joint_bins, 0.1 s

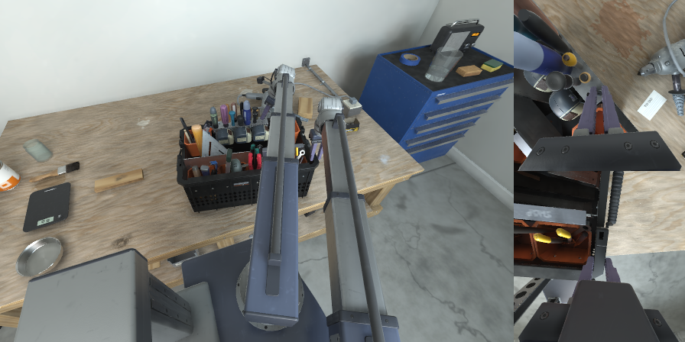R joints -64 206 234 0 -90 -16, 415 588 240, 0 0 -100, 99 -17 0, 21. L joints 64 161 161 -20 -83 -108, 302 884 255, -25 25 -93, 70 71 0, 9. Torso joints 610. Camera -15 75 934, 21 59 -78, 94 -33 0

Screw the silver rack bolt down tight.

128 128 128 128 128 128 57 128 128 128 128 128 127 23 128
